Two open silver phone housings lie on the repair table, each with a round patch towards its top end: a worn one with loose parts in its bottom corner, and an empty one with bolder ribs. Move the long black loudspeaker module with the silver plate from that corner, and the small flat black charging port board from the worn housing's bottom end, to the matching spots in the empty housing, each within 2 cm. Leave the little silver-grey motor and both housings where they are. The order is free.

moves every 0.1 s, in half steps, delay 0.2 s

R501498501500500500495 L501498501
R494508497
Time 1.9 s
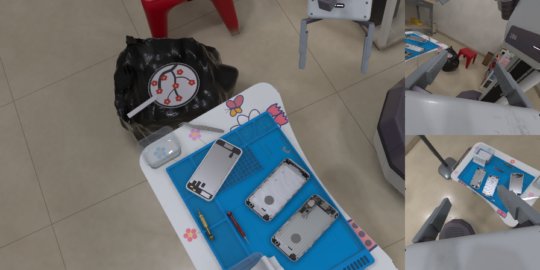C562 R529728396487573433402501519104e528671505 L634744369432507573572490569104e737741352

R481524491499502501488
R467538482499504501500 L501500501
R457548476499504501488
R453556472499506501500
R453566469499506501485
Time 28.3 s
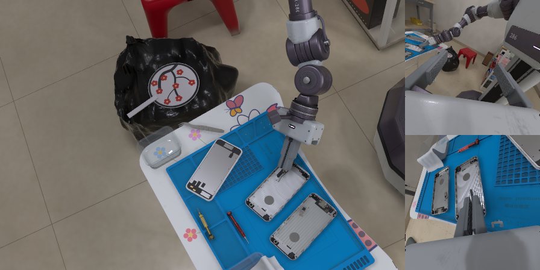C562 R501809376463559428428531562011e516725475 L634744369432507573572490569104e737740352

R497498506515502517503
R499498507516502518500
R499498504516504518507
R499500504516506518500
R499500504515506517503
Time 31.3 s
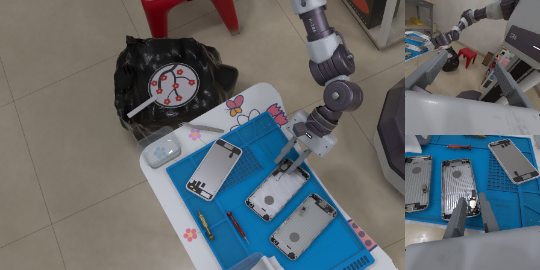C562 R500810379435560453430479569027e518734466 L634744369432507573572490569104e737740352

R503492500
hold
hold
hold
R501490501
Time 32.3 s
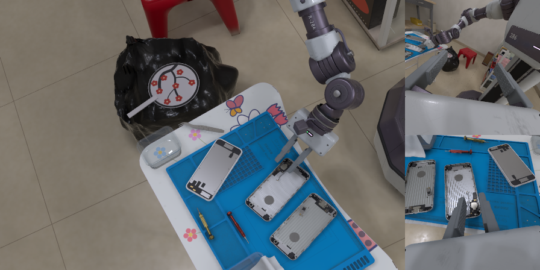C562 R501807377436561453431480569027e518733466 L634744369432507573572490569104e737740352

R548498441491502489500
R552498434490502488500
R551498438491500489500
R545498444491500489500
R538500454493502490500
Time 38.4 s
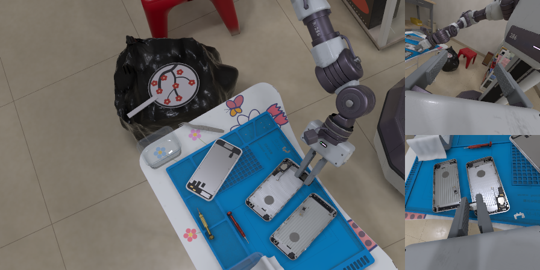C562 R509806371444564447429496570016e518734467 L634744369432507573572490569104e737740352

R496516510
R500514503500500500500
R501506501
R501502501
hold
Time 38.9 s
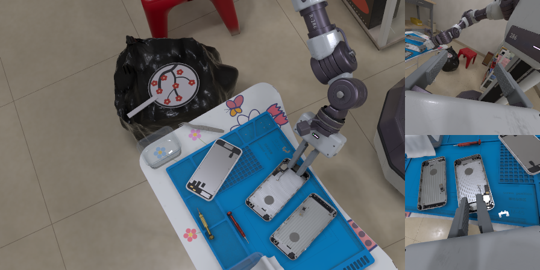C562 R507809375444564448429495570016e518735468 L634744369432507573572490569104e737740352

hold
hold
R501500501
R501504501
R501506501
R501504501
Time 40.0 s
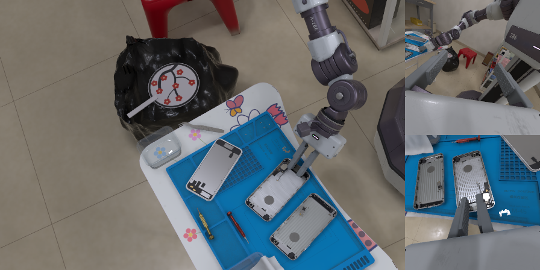C562 R507811375444564448429495570016e519736468 L634744369432507573572490569104e737740352

hold
R501498501
hold
hold
hold
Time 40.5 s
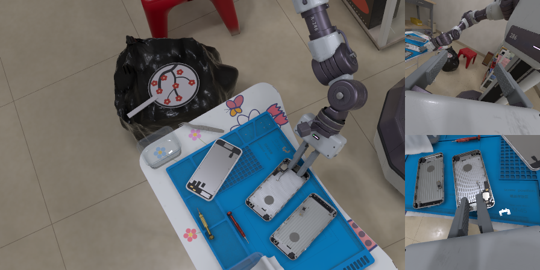C562 R507811376444564448429495570016e519736468 L634744369432507573572490569104e737740352

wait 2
R500498500500500500505
hold
R501496501
hold
R501498501
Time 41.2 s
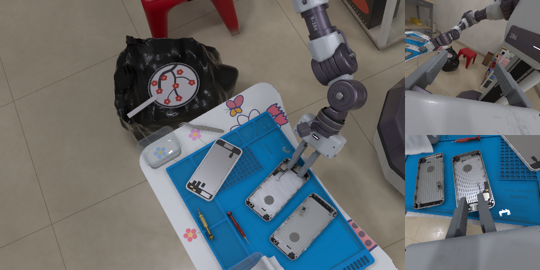C562 R507811375444564448429495570021e519736468 L634744369432507573572490569104e737740352

hold
R501498501
R501494501
R501492501
R501492501
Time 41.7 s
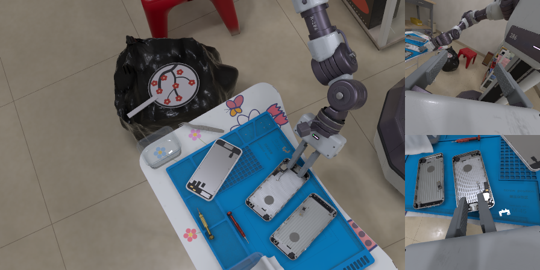C562 R507811376444564448429495570021e519735468 L634744369432507573572490569104e737740352

hold
hold
hold
R501488501
R503474503500500500503
R509462505497500500500
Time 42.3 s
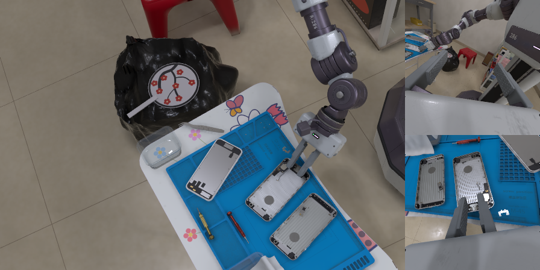C562 R507809376444564448429495570021e518735468 L634744369432507573572490569104e737740352

R517454511496500502510
R533446520493500502500
R545440529492498503508
R545446529490498502500
R537454524492500503504
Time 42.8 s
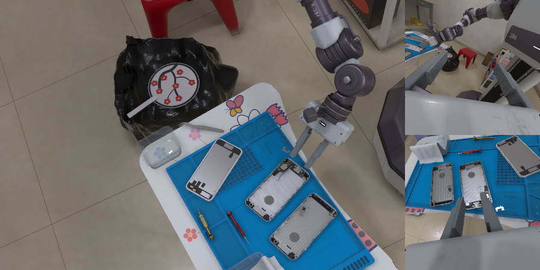C562 R513797379444561445429497570036e517730473 L634744369432507573572490569104e737740352

R527466518493502504500
R517478517494502503500
R506490511
hold
hold
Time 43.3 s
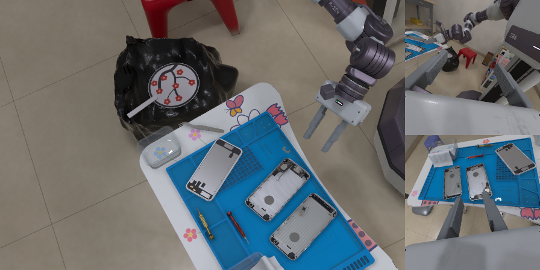C562 R520790384443558441429501570040e521737473 L634744369432507573572490569104e737740352

hold
hold
hold
hold
hold
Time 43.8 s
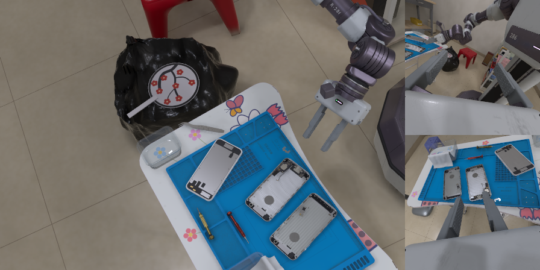C562 R519790384443557441429500570040e521738473 L634744369432507573572490569104e737740352

hold
hold
hold
hold
hold
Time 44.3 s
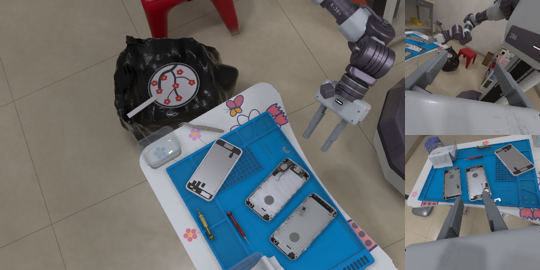C562 R519790384443557442429500570040e521738473 L634744369432507573572490569104e737740352

done
